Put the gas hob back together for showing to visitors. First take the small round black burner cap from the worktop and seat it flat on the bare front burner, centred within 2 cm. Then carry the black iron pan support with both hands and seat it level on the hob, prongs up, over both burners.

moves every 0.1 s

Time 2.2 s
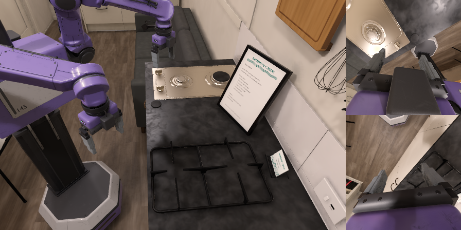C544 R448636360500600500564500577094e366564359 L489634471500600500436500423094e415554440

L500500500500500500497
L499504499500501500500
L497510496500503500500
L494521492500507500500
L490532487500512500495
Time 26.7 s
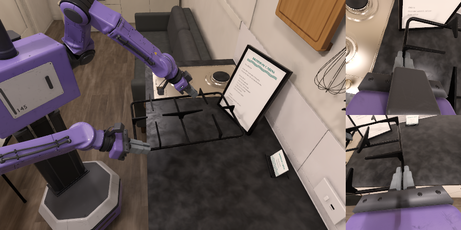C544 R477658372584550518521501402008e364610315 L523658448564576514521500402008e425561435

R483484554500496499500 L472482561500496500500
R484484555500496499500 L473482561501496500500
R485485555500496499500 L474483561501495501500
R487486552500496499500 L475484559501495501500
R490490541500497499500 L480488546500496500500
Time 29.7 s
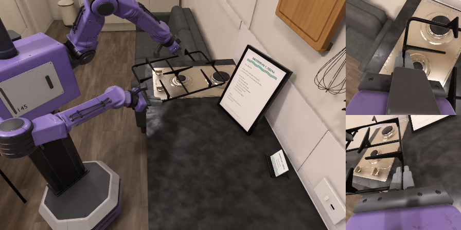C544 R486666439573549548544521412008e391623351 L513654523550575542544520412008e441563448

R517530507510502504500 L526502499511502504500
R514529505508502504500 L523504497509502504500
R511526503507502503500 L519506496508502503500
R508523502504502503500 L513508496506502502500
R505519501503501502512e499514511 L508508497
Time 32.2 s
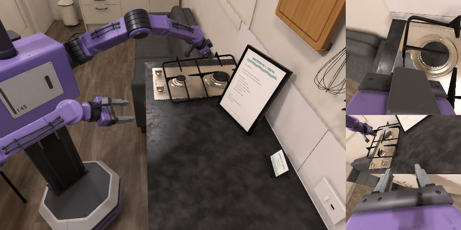C544 R458649407571547552539536415060e364615315 L555663534558574535520529406008e466588465

R498499499 L509526514487508496500e502508552
L505529511486506497500
L502529508486503497500
L500529505486501497500
L499526503487500497500
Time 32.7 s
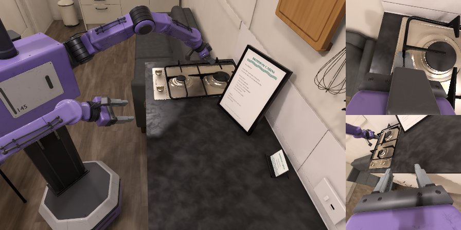C544 R458648407571547552539536415060e364614315 L558674539562576518514512402008e467593484

L499521501489500498500
L499514500
L499507499496501499500
L499502500
L500502501498502500500
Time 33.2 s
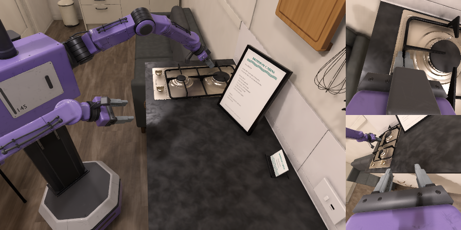C544 R458648407571547552539536415060e364614315 L558682540564576509514500401008e466597490

L501501503499503500500
L501500505499504500500
L502499507500504500500
L502499508501505500500
L502498507
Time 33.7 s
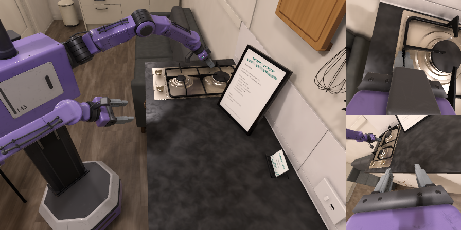C544 R458648407571547552539536415060e364614315 L559682542564577505510498401008e466600493

L501498506
L501497503
L500497501501500499500
hold
hold
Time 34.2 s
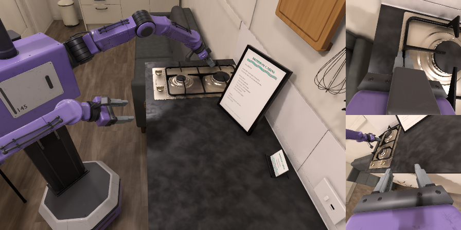C544 R458648407571547552539536415060e364614315 L560682544564577506509500400008e466601494

hold
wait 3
R498501498 L500497498
hold
hold
hold
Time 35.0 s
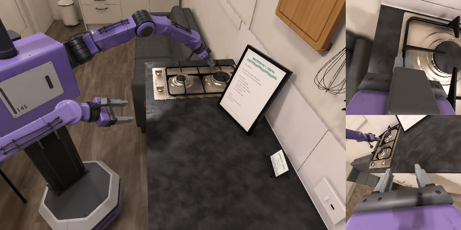C544 R458649406571547552539536415060e363615314 L560682543564576506509500400008e466601494

hold
L500498499500500500522
L499496499500500500530
L497493499
L495488499500500500505
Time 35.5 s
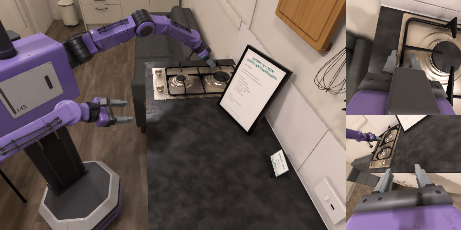C544 R457649406571547552539536415060e363615314 L560681543564576506509500400038e466600493

L490477499
L484466498500500500505
L475457498e487458486
R499499499 L468454497
L463455497
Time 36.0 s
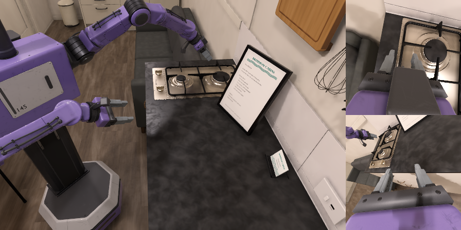C544 R457649406571547552539536415060e363615314 L551665542565576506509500400048e462586489

L462459496
L467468498
L476477498500500501503
L486488499
L494495499
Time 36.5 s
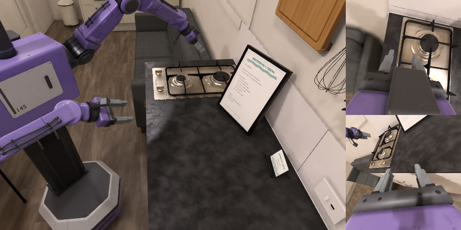C544 R457649406571547552539536415060e363615314 L540654541564576506509500400051e454572485

hold
hold
hold
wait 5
L500501501
hold
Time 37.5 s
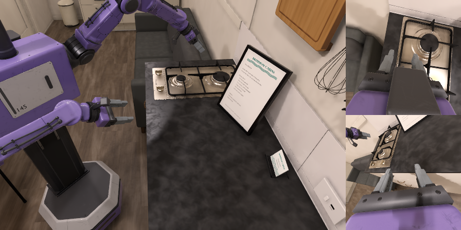C544 R457649406571547552539536415060e363615314 L540654541564577506509500400051e453572485

hold
hold
hold
hold
hold
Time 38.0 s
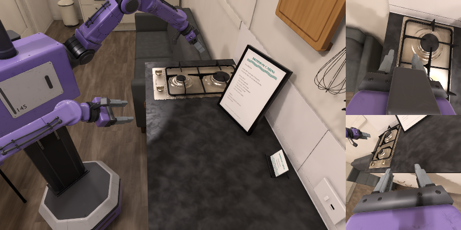C544 R457649406571547552539536415060e363615314 L540655541564577506509500400051e453572485

hold
hold
hold
hold
hold
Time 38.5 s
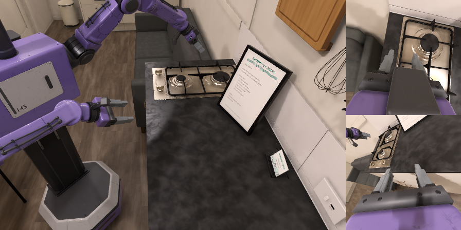C544 R457649406571547552539536415060e363615314 L540655541564577506509500400051e453572485

done
